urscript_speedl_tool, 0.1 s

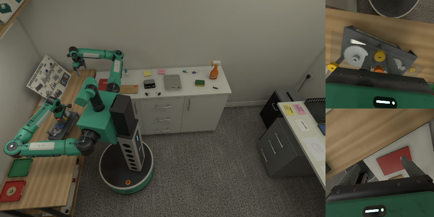R -751 1192 1362, -1 100 0, 28 0 96, 110. L -788 1268 883, -1 100 1, 2 1 -100, 34. Base. Camera 1406, 0 79 61, 100 0 0

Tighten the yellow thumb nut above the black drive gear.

speedl(in_tool([0.000, 0.000, 0.000, 0.00, 0.00, 0.00]), a=5) # right
rq_move(0) # right
speedl(in_tool([0.000, 0.000, 0.000, 0.04, -0.01, -2.03]), a=5) # left
rq_move(177) # left
set_base([0.000, 0.000, 0.00])
